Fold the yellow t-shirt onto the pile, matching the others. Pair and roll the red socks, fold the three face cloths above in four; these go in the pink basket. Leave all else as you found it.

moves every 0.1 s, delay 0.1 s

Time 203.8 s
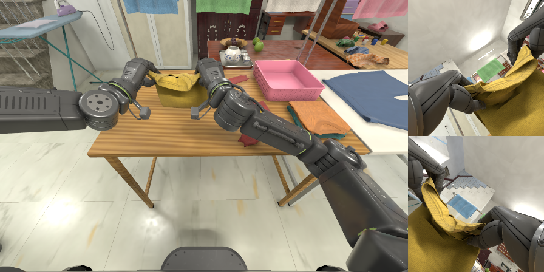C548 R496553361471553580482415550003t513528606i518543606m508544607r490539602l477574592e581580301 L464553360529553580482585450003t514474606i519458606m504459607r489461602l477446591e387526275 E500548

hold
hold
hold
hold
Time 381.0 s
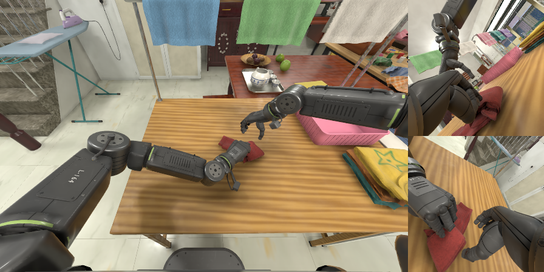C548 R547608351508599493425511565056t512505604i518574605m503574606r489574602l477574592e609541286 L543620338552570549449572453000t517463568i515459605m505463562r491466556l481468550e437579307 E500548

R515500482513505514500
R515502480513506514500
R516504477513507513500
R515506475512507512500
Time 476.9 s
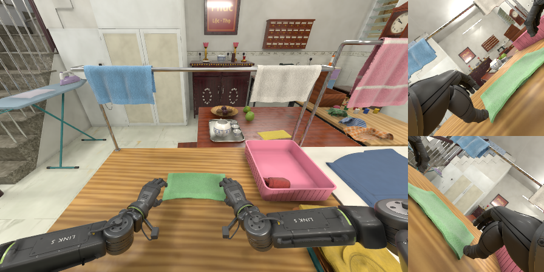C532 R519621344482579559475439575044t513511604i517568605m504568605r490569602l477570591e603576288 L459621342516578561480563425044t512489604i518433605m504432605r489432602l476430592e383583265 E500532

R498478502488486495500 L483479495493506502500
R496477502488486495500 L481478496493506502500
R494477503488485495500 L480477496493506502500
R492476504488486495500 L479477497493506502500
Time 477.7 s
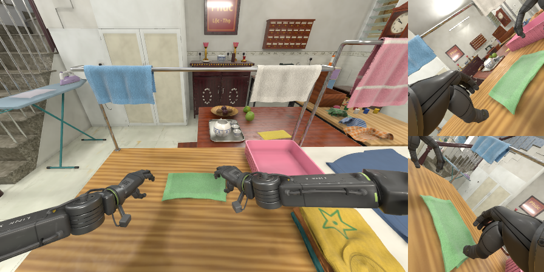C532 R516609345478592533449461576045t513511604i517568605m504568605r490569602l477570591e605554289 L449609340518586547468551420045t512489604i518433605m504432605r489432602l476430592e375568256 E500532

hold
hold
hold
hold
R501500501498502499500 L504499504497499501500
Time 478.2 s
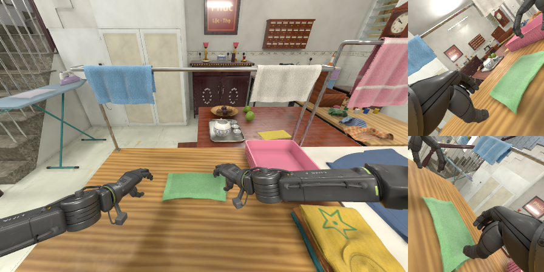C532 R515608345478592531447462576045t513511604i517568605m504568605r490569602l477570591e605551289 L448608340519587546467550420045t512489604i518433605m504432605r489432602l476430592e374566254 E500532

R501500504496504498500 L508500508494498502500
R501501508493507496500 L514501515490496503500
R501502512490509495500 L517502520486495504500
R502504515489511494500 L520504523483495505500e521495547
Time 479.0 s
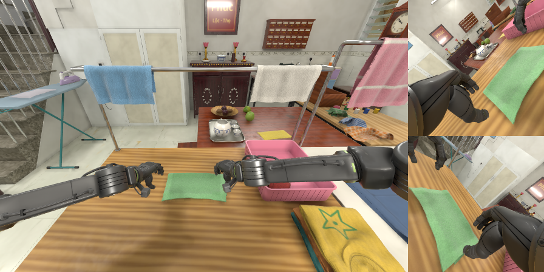C532 R516611351490598517458481589045t513511604i517568605m504568605r490569602l477570591e596545295 L455611350509597524471525408045t512489604i518433605m504432605r489432602l476430592e382566273 E500532

R501512518488512493500 L517511522482495506500
R502514519487512494500 L516513523482495505500
R502516520485511495500e468497515 L515515523483495505500
R502519521484510495500 L514518522483495504500
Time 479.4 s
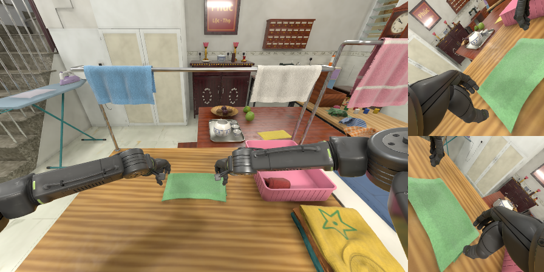C532 R517615357499600504469496595045t513511604i517568605m504568605r490569602l477570591e588542299 L460615357502600504476504403045t512489604i518433605m504432605r489432602l476430592e392565285 E500532

R501522521484510495500 L513521521484495504500
R500524519485509496500 L511524518485495504500
R500526515487508497500 L509525515487496503500e533505522
R500524510491505498500 L506523510490497502500
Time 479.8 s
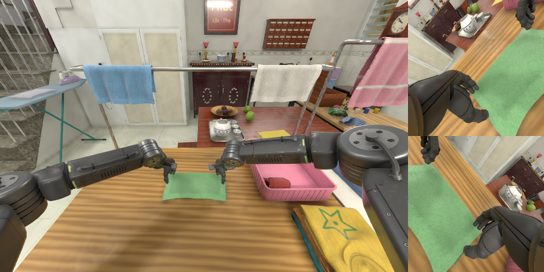C532 R518622363503599486480514597045t513511604i517568605m504568605r490569602l477570591e578544304 L464622363498599486481486403045t512489604i518433605m504432605r489432602l476430592e403565294 E500532

R500520505494503499500 L503519506
R500513502 L501512502
hold
L500502499500500501500
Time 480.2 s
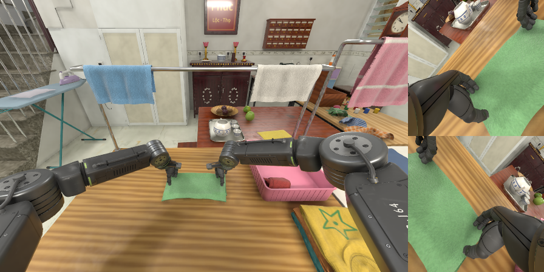C532 R517628365504598479483521596045t513511604i517568605m504568605r490569602l477570591e573549306 L465627365497598479483479404045t512489604i518433605m504432605r489432602l476430592e409567298 E500532

hold
hold
hold
R500500500 L500499500
R500500501 L500499502
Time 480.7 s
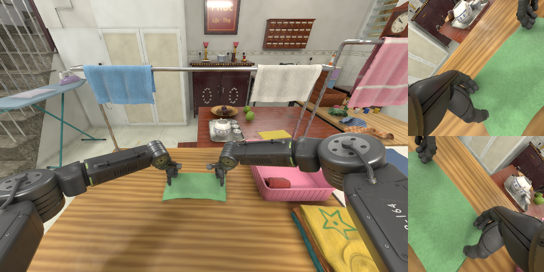C532 R517628365504598479483521596045t513511604i517568605m504568605r490569602l477570591e573549306 L465628365496598479483479404045t512489604i518433605m504432605r489432602l476430592e409567298 E500532

R500500503 L500499504
R500499505 L501500505
R500499506 L501500506
R500499507 L501500507
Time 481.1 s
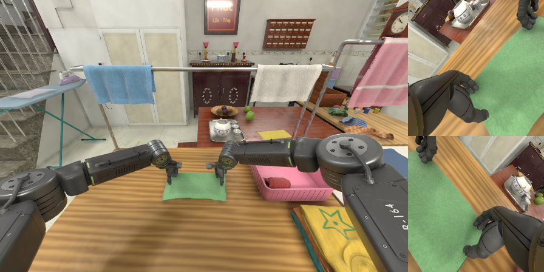C532 R517628366504598479483521596045t513511604i517568605m504568605r490569602l477570591e572550306 L465628366496598479483479404045t512489604i518433605m504432605r489432602l476430592e410567299 E500532

R501500507501499500500 L500499507
R501500507 L500499507
R501500507 L500499507
R500500507 L501500507
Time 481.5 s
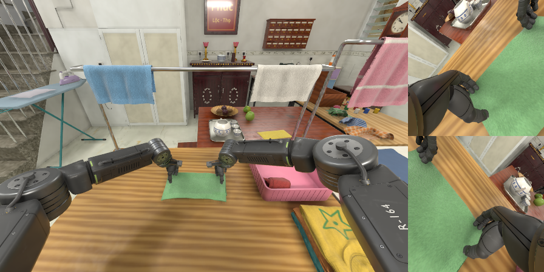C532 R517629369504598479483521596045t513511604i517568605m504568605r490569602l477570591e571551307 L465628369496598479483479404045t512489604i518433605m504432605r489432602l476430592e412568300 E500532

R500499506 L500500506
R500499504 L500500504
R500499503 L500499502
hold
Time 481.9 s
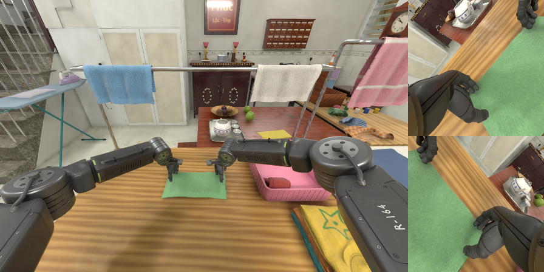C532 R517629371504598480483521596045t513511604i517568605m504568605r490569602l477570591e570552307 L465628371496598479483479404045t512489604i518433605m504432605r489432602l476430592e413568300 E500532

hold
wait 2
R500493498501499500500r500499500 L500496499501501500500
R499487497503498500500e502491499 L499493499502501500500
R498478497505496501500e505485498 L498488498503501499500
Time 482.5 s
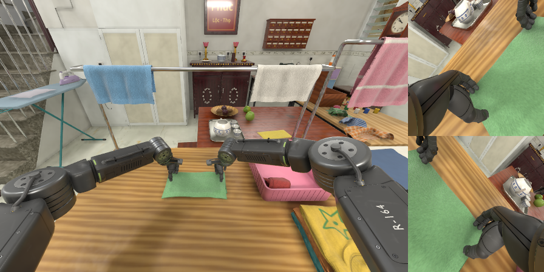C532 R517628371504598480482521596045t513511604i517568605m504568605r490569602l477570591e570552307 L465628371496598479483479404045t512489604i518433605m504432605r489432602l476430592e414568300 E500532

R496474496506494502500 L496484497504501499500
R493476495506489502500 L495482497504501499500
R491481495505485502500 L495481497505501499500
R489487495504480502500 L494482497505501499500
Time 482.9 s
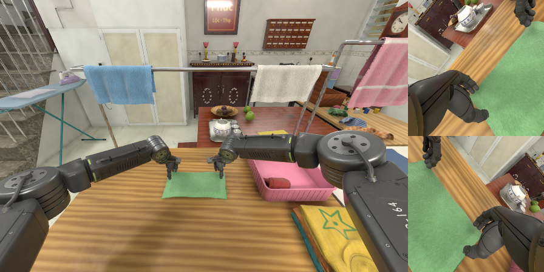C532 R516622371504599485476515596045t513511604i517568605m504568605r490568602l477570591e572548306 L464624371497599483482483403045t512489604i518433605m504432605r489432602l476430592e411566299 E500532

R486491494503478502500 L494483496506502498500
R484493493503477502500 L493484496506503498500
R481493493503476502500 L492485495507503498500
R480494493503476502500 L491485494507503498500
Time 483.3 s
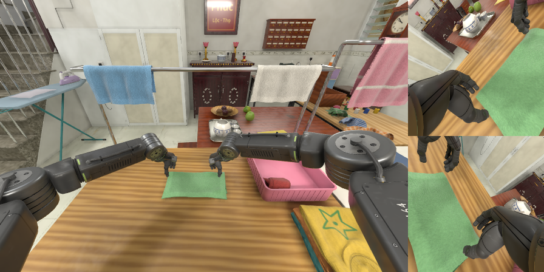C532 R512619369504599490456511589045t513511604i517568605m504568605r490568602l477570591e574548306 L462619371498599489480489403045t512489604i518433605m504432605r489432602l476430592e406565297 E500532

R479495493503476503500 L491485494507503498500
R479496493503476503500e496511502 L490486494507503498500
R480497493503476503500 L489486493507502498500
R481498493503476502500 L488486493507502498500
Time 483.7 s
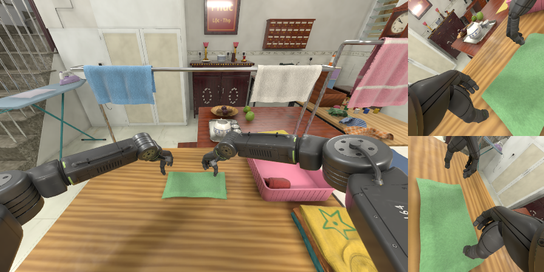C532 R506617368504600494434507575045t513511604i517568605m504568605r490568602l477570591e574551306 L459615369500600497476497403045t512489604i518433605m504432605r489432602l476430592e401564293 E500532

R482499494503476502500 L487487492507503498500
R482500494502476502500 L487487492507503498500
R482502495501476502500 L486488492507503498500
R482504495501476502500 L486488491507503498500e484494485
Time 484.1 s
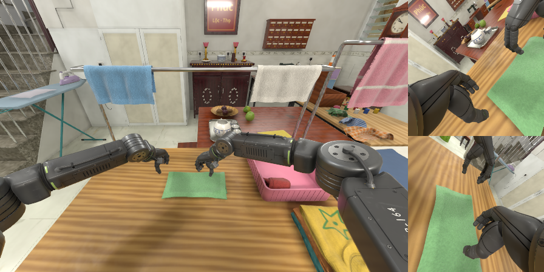C532 R500617366503600498417504556045t513511604i517568605m504568605r490568602l477570591e573555307 L455611368502600504474505404045t512489604i518433605m504432605r489432602l476430592e396563289 E500532

R483506495501476502500 L485489491507503498500e484495484
R484508496501476502500 L484489490507503498500
R485509496501476502500 L483489490507503498500
R488511497500476502500 L483490489507503498500
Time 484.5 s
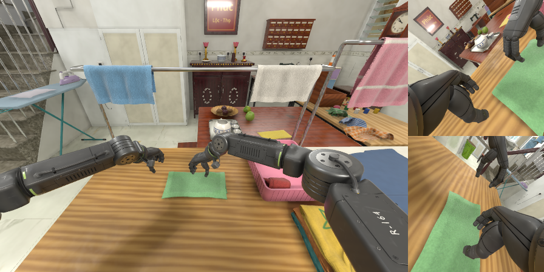C532 R494618365502600499406502533045t513511604i517568605m504568605r490568602l477570591e568561308 L451607366505599512471513405045t512489604i518433605m504432605r489432602l476430592e390562283 E500532

R491513497500476501500 L482491489506502498500
R495518497500480501500 L482492488506502498500
R498521498501486501500 L482492489506503498500
R500523498501491501500 L484494490506503499500
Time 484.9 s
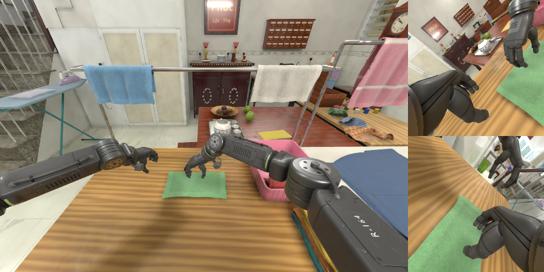C532 R491622365500600499400501509045t513511604i517568605m504568605r490568602l477570591e560568308 L445605363507598519469520407045t512489604i518433605m504432605r489432602l476430592e385562276 E500532

R501521498 L487495491505502499500
R501514498 L492497494
hold
R501502499
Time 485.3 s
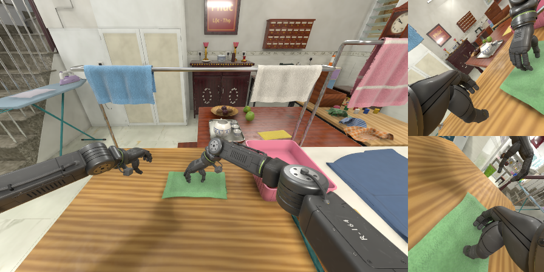C532 R491629365500600500400500501045t513511604i517568605m504568605r490568602l477570591e557573308 L441603360509597524467526409045t512489604i518433605m504432605r489432602l476430592e381562271 E500532

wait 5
R502499499
hold
hold
R501500498
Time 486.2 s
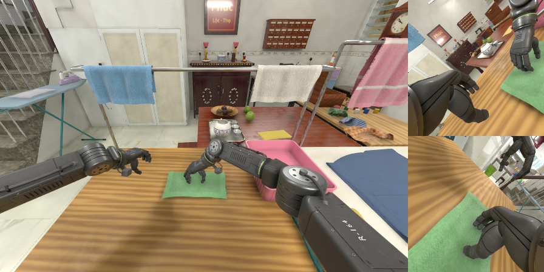C532 R491630365500600500400500501045t513511604i517568605m504568605r490568602l477570591e556573308 L440603360509597524467526409045t512489604i518433605m504432605r489432602l476430592e381562270 E500532

R501502498500499501500
R501504498
R502504499500499502500
hold
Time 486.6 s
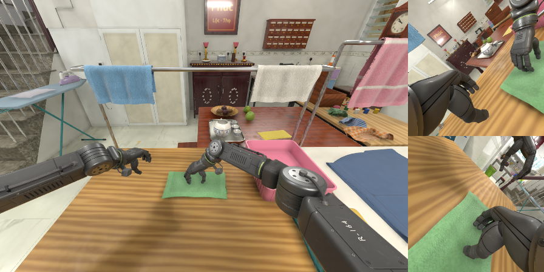C532 R491631365499600500400499500045t513511604i517568605m504568605r490568602l477570591e556573308 L440603360509597524467526409045t512489604i518433605m504432605r489432602l476430592e381562270 E500532

hold
hold
Rt500501500i500499500
Rm499500501
R501501499
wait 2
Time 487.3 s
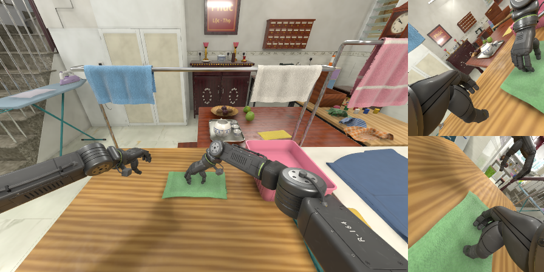C532 R491631365498600500400498500044t513511604i517568605m503568606r490568602l477570591e556574308 L440603360509597524467526409045t512489604i518433605m504432605r489432602l476430592e381562270 E500532

Rt499500501i500499501
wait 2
Rt500505500i500495500m500494500r500495500l500494500
R501501499i500494500
Ri500493499r500495500l500494500
Rt500505499i500493499m500494499r500495500l500494500
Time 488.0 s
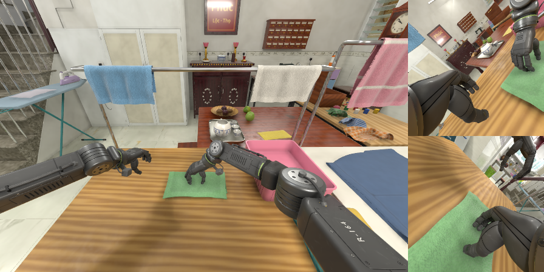C532 R491631365498600500400498500039t513513605i517564606m503564606r490564602l477565591e556574308 L440603360509597524467526409045t512489604i518433605m504432605r489432602l476430592e381562270 E500532

Rt500505500i500493500m500494500r500495500l500494500
R501502498t500505500r500495500l500494500
Rt500505500i500495500m500495500r500495500l500495500
R501501498t500506500i500492500m500494500r500494500l500495500
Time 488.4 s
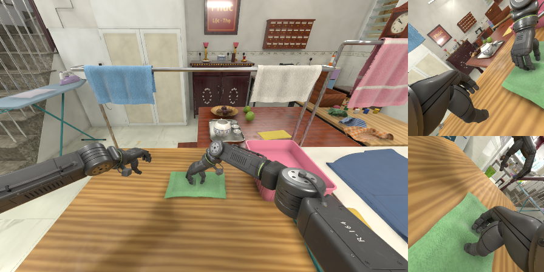C532 R491631365498600500400498500030t513515605i517558606m503558606r490559602l477558591e556574308 L440603360509597524467526409045t512489604i518433605m504432605r489432602l476430592e381562270 E500532

Rt500507499r500494500l500495500
Rt500508499i500492499m500494499r500494500l500495500
R501502499t500508500i500491499m500494500r500494500l500495500
Rt500506500i500491499m500494500r500494500l500495500
